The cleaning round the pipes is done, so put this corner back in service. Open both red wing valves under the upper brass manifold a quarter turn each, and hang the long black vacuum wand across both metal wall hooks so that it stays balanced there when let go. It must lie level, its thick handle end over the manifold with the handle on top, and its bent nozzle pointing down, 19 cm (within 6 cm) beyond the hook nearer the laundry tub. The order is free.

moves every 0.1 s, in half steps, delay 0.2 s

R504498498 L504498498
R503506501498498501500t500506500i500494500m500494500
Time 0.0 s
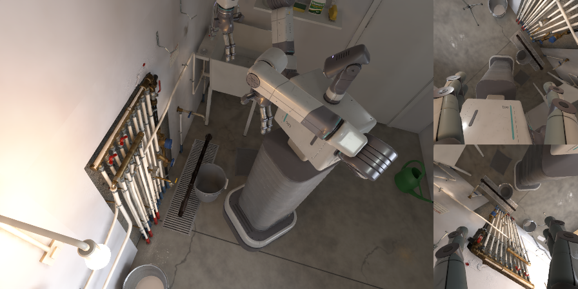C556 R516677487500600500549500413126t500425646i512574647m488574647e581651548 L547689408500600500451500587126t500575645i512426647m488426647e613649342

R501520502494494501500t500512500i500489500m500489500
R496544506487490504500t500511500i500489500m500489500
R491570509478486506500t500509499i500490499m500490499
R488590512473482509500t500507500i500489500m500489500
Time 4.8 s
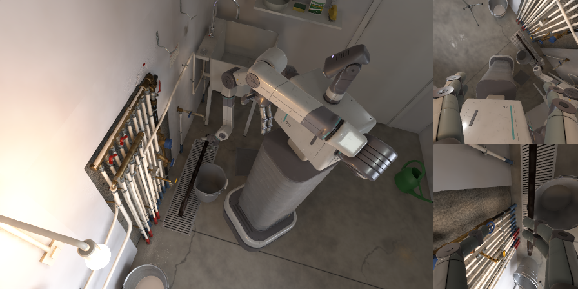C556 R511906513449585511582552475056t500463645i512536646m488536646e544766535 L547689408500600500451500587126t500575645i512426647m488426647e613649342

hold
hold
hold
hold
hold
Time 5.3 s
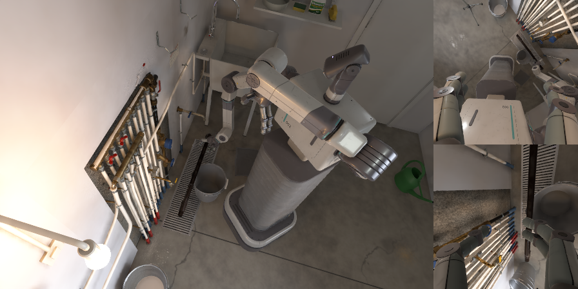C556 R511908513449585513582552476056t500463645i512536646m488536646e543767533 L547689408500600500451500587126t500575645i512426647m488426647e613649342

R504494498
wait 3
R503498501 L504500500
R503506501e508510507 L504506498e489518496
R502516499e514522511 L504516498e480536490
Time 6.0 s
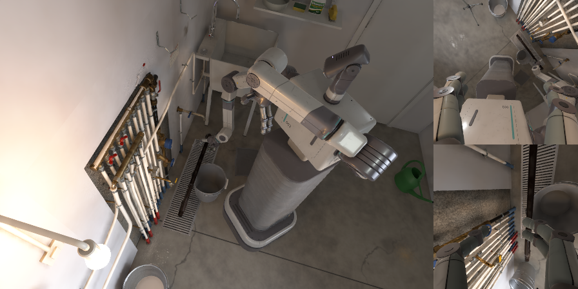C556 R512907513449585513582552476056t500463645i512536646m488536646e543767533 L547689408500600500451500587126t500575645i512426647m488426647e613649342

R503526501e513532514 L503526496e477552489
R503532501e511538513 L502532499e475558490
R504540500e512548510 L502542499e475564490
R502546499500500500500e512552505 L504548498e477564489
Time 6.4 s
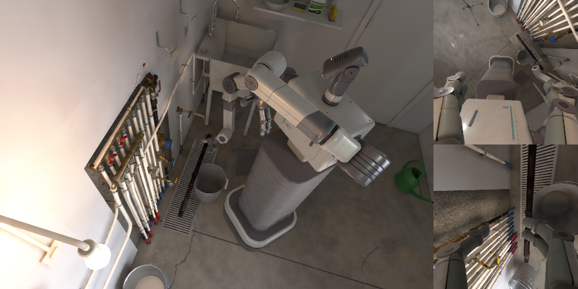C556 R512912513449585513582552476056t500463645i512536646m488536646e546774535 L547694408500600500451500587126t500575645i512426647m488426647e609659340

R503550501e511554504 L504550498e479564488
R502544499e508550503 L504544498e480560492
R502536499e504542507 L504538498e482554495
R503536501e501542506 L504538500e484552494
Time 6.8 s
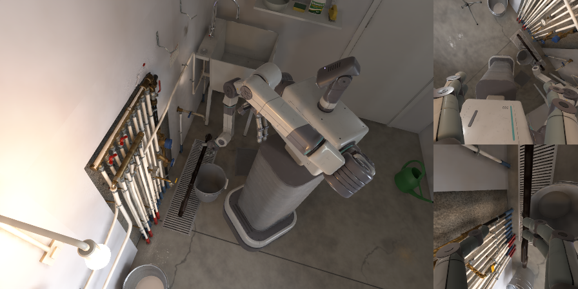C556 R512923514450585513582552476056t500463645i512536646m488536646e549785536 L547705408500600500451500587126t500575645i512426647m488426647e604672337

R503538501e503544505 L504540498e482554495
R501540497500500500500e502544504 L504540498e481554494
R502542499e501546502 L504542498502500499500e481556494
R502540499e500544504 L504540498e481554494
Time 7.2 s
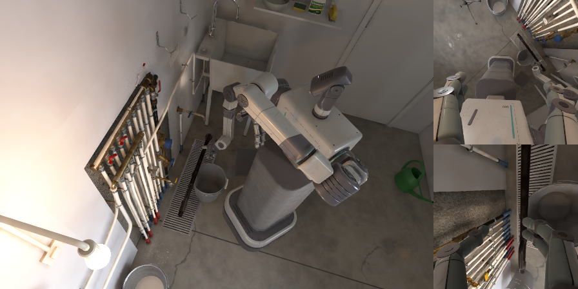C556 R512932514450585513582552476056t500463645i512536646m488536646e549794537 L547714408500600500451500587126t500575645i512426647m488426647e601684335

R503540501e500544504 L504540498e479554494
R503540501e501544502 L504542498e479554494
R502538499500500500500e499542503 L504540500e480552496
R503538501e499542503 L504538500e479552497
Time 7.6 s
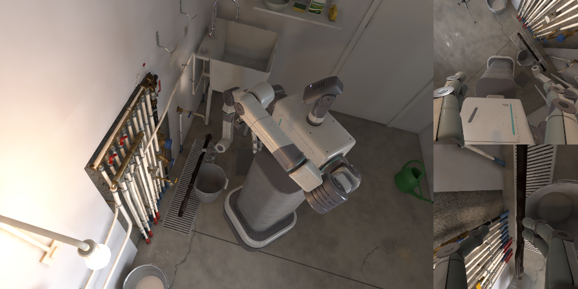C556 R513942514450586513582552476056t500463645i512536646m488536646e549804538 L547724408501600501451500587126t500575645i512426647m488426647e597695333

R502536499e497542504 L502536499e479552497
R500538500e497542504 L502538499e478552495
R500540500e498546501 L504542498e478554495
R503540501e499544503 L504542500e477554493
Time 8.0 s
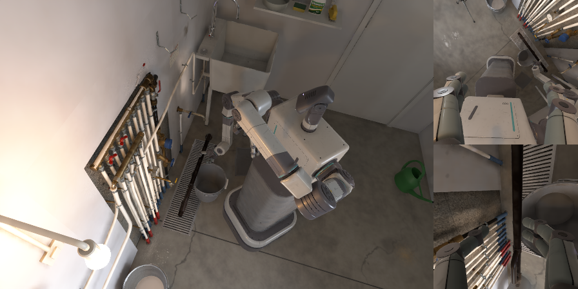C556 R513950514450586513582552476056t500463645i512536646m488536646e549813538 L546733408501600501451500587126t500575645i512426647m488426647e593706332

R504540498e499546503 L504540500e475556494
R501538497e497544504 L504538500e476554496
R499538498e497544504 L506540499e473556495
R498538501e499544503 L506540499e471558496
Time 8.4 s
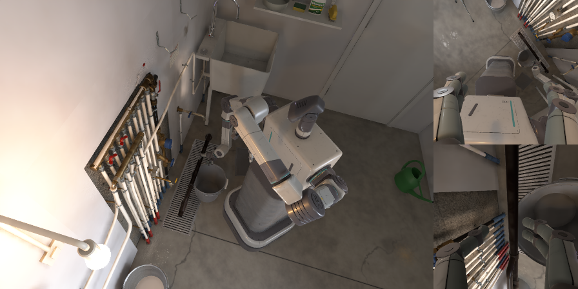C556 R513960514450586513582551476056t500463645i512536646m488536646e548822539 L546742408501600501451500587126t500575645i512426647m488426647e588718330

R500536500e500542504 L504534500e472554498
R499528498e495538509 L506528499e474552502
R499516498e496526511 L507518501498500501500e478542504
R497508499e501516506 L507508501e482528504
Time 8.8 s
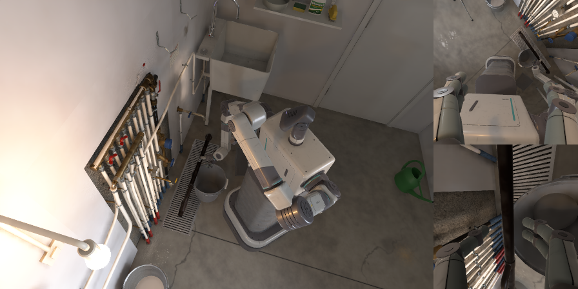C556 R513968513450586513582551476056t500463645i512536646m488536646e548831540 L547750408501600501451500587126t500575645i512426647m488426647e583730329

R497500499499500503500e505506502 L508498503e490512503
hold
hold
R502500499
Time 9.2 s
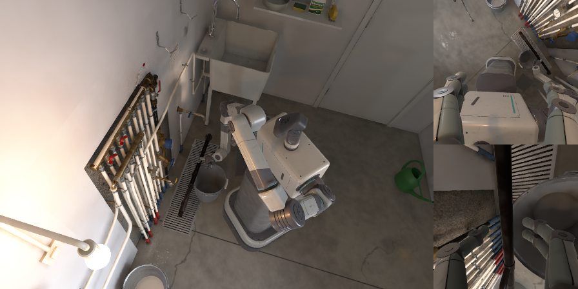C556 R512970513450585513582552476056t500463645i512536646m488536646e548833542 L548752409500600500451500587126t500575645i512426647m488426647e581733330

hold
R500502500t500501500
R496508500t500505500i500496500m500496500
R489518501t500502500i500498500m500498500
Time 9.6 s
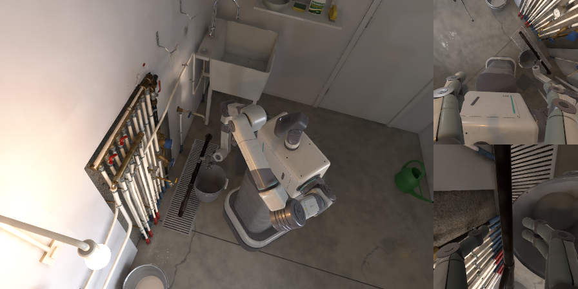C556 R512970513449585513582552476056t500463645i512536646m488536646e548833541 L548752408500600500451500587126t500575645i512426647m488426647e581733330

R480530501t500504500i500497500m500497500
R478540500502500499500t500501500i500499500m500499500
R473544500t500501500
R476540501t500501500
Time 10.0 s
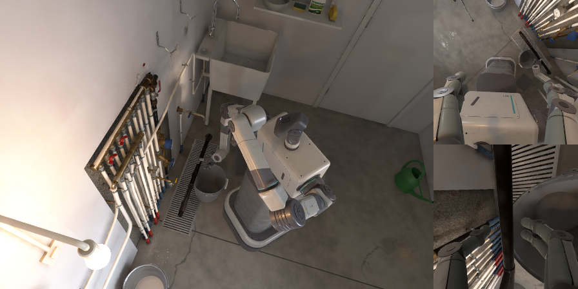C556 R508975513449585513582552476050t500466645i512534646m488534646e549838537 L548752408500600500451500587126t500575645i512426647m488426647e581733330

R479534503t500504500i500497500m500497500
R483526502t500501500i500499500m500499500
R488520503t500503500i500498500m500498500
R492514502t500509498i500493499m500493499
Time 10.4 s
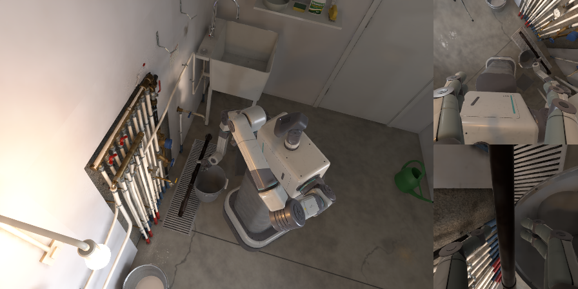C556 R503984514450585514582552477047t500469646i512532646m488532646e550845530 L548752408500600500451500587126t500575645i512426647m488426647e581733330

R495508503t500505500i500496500m500496500
R496504502t500505500i500495500m500495500
Rt500503501i500496501m500496501
Rt500504500i500496500m500496500
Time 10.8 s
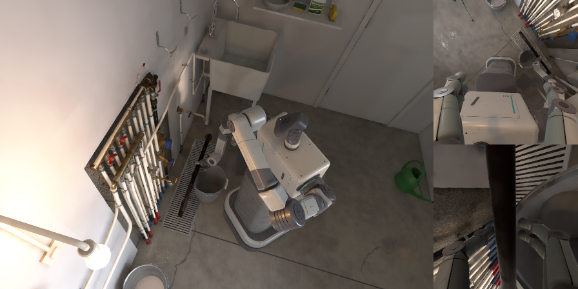C556 R501987514450585514582552477036t500474645i512528646m488528646e551847527 L548752408500600500451500587126t500575645i512426647m488426647e581733330

Rt500499500i500495500m500495500
Ri500495500m500495500
Ri500495500m500495500
Ri500495500m500495500
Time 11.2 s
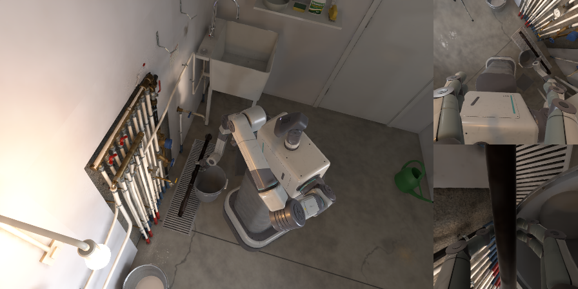C556 R501987514450585514582552477031t500474646i512522647m488522647e551847527 L548752408500600500451500587126t500575645i512426647m488426647e581733330

Ri500495500m500495500
R502496499t500509497i500495498m500495498
R504494498t500519493i500488495m500488495
R508490498t500528488i500482492m500482492
R514486497t500525490
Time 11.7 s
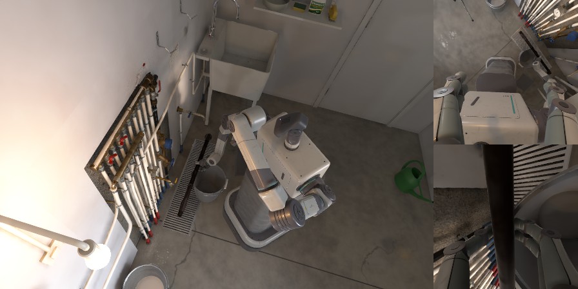C556 R502987514450585514582552477027t500475645i512519646m488519646e551847527 L548752408500600500451500587126t500575645i512426647m488426647e581733330

R520480495i500481493m500481493 L504498498
R530474492
R541468489i500481492
R549462487
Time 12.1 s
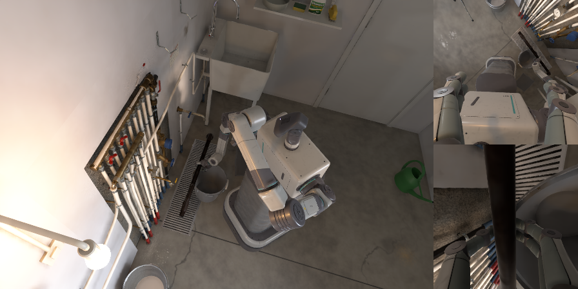C556 R506984513450585514582552477025t500477644i512519646m488519646e551845530 L547752408500600500451500587126t500575645i512426647m488426647e581733330

R548454488
R544442490
R535428490
R523416493
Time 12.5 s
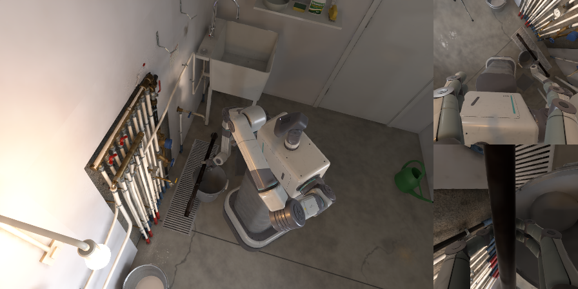C556 R516976510450585514582552477025t500477644i512519646m488519646e552838538 L548752408500600500451500587126t500575645i512426647m488426647e581733330

R517408498
R514404502
R512400512
R508402525
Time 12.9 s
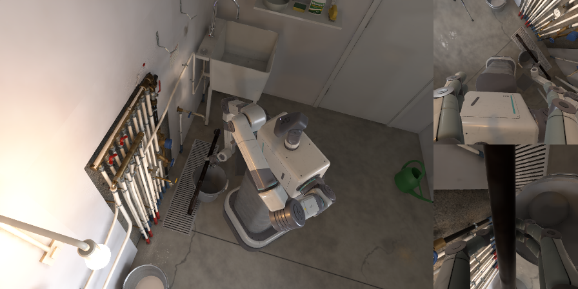C556 R520957510450586514582552477025t500477644i512519646m488519646e548825548 L547752408500600500451500587126t500575645i512426647m488426647e581733330

R506402539
R505404551
R504406558
R502404564
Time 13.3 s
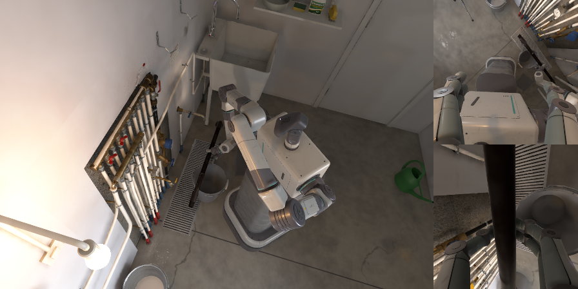C556 R521937517450585514582552477025t500477644i512519646m488519646e542805555 L547752408500600500451500587126t500575645i512426647m488426647e581733330

R502406559t500523491m500480492
R503418552
R502434541
R503454530
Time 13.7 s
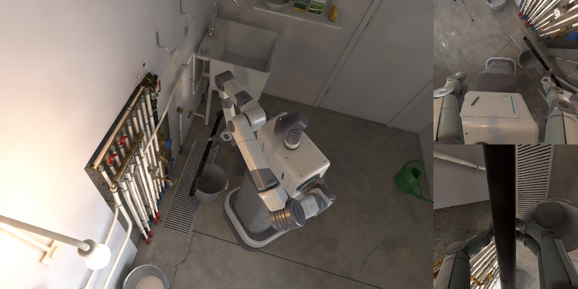C556 R521918530450585514582552477025t500477644i512519646m488519646e534781555 L547752408500600500451500587126t500575645i512426647m488426647e581733330

R502470517e498470496
hold
hold
R503496501
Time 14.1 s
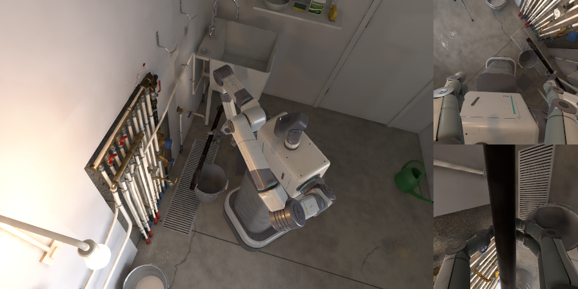C556 R521912534450585514582552477025t500477644i512519646m488519646e533774554 L547752408500600500451500587126t500575645i512426647m488426647e581733330

hold
R502492499 L504494498
R502484499e503488501 L506486499e497496504
R502474499e509478505 L507476501499500503500e499488507
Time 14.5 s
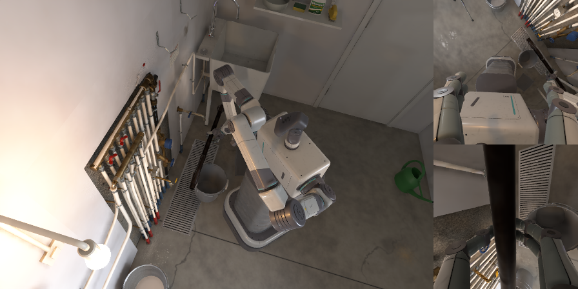C556 R521912534450585514582552477025t500477644i512519646m488519646e533774554 L547752408500600500451500587126t500575645i512426647m488426647e581733330

R502462499e515466508 L508464503e504474509
R502454499e515460508 L507456501e507468510
R502444499e512450507 L506446499e508460512
R502446499e515450508 L505448497e508460512
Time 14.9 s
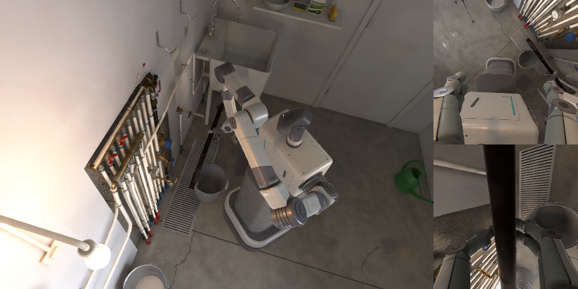C556 R521905534450585514582552477025t500477644i512519646m488519646e535767555 L548745409499600499451500587126t500575645i512426647m488426647e582727331

R502450499e516456510 L504452498e510458511
R502452499e516458510 L502456499e509460509
R504452498498500501500e516458510 L502458499e511460508
R502456499e516462510 L504460498e511460508
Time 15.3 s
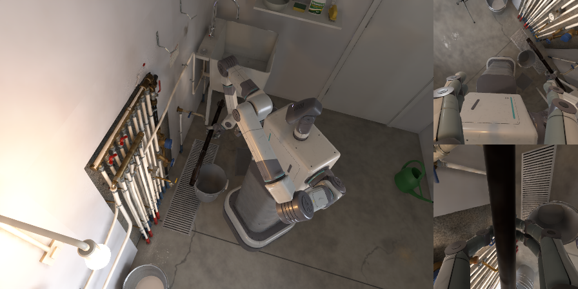C556 R521895534450585514582552477025t500477644i512519646m488519646e538757557 L548734409499600500451500587126t500575645i512426647m488426647e585718333

R502456499e513462509 L503458496e508462507
R502452499e513458509 L504454498e509458509
R504450500e515456508 L504454498e509456509
R504452498e515458508 L504456498e509458509
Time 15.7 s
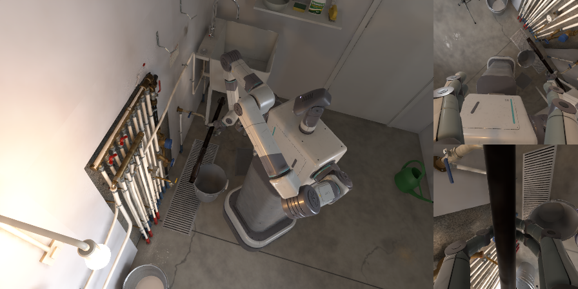C556 R520886534449585513582552476025t500477644i512519646m488519646e541748559 L548725409499600500451500587126t500575645i512426647m488426647e587710334

R502454499e512462507 L502458499e506462508
R502456499502500499500e512462507 L501458497e506462508
R503454501e512460505 L501458497e506460508
R504454498e510460506 L503460496e505462506
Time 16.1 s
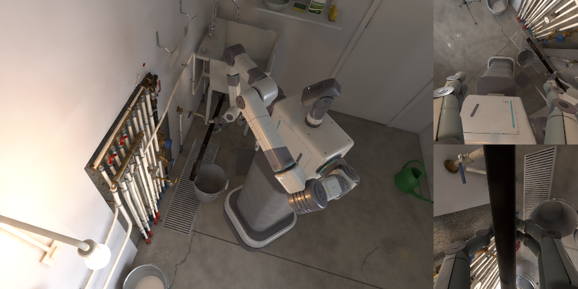C556 R521877534450585513582552477025t500477644i512519646m488519646e544739560 L548716409499600500451500587126t500575645i512426647m488426647e589701336

R504450498e509456505 L504454498e506458508
R504454500e509458505 L504456498e506460508
R503460501e509466505 L504464498e504466507
R502462499e507466505 L501466497e503468505
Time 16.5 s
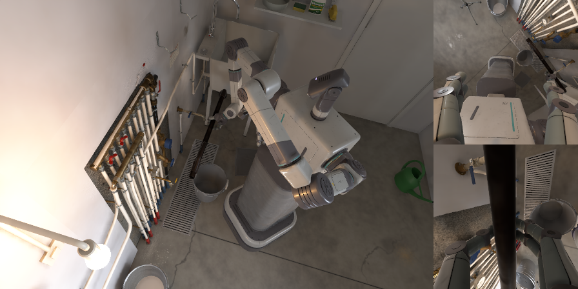C556 R521868534450585514582552477025t500477644i512519646m488519646e546731561 L548708409499600500451500587126t500575645i512426647m488426647e591692337

R502460499e506464504 L501464497502500499500e503464505
R504464500e507468505 L504468498e502466504
R504474500e509478505 L504478498e501472502
R506484499 L504488498
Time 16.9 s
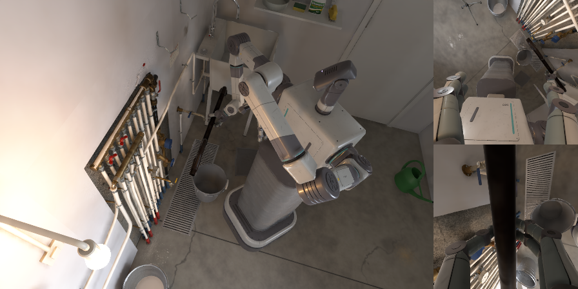C556 R521861534450585514582552477025t500477644i512519646m488519646e548724562 L548701409500600500451500587126t500575645i512426647m488426647e592685337

hold
L503498496
Rt500522492i500480492m500479491
hold
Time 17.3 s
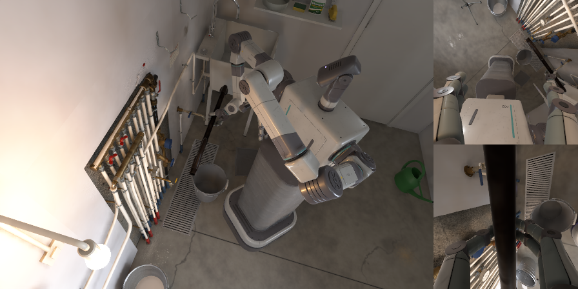C556 R521860534450585514582552477025t500477644i512519646m488519646e548723563 L547700408500600500451500587126t500575645i512426647m488426647e592684337

R502492499
R499486503500500500500
R494476505
R488458512
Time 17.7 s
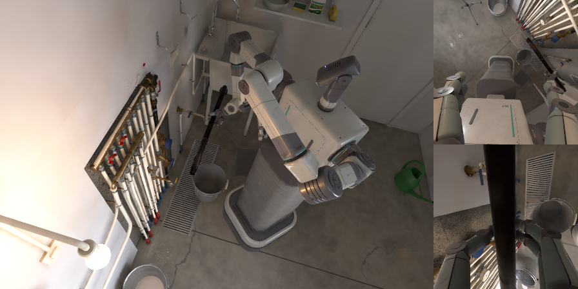C556 R521860535450585514582552477025t500477645i512519646m488519646e548722563 L547700408500600500451500587126t500575645i512426647m488426647e592684337

R482442518499500498500
R471422527
R464406531499500498500
R460394537499500498500
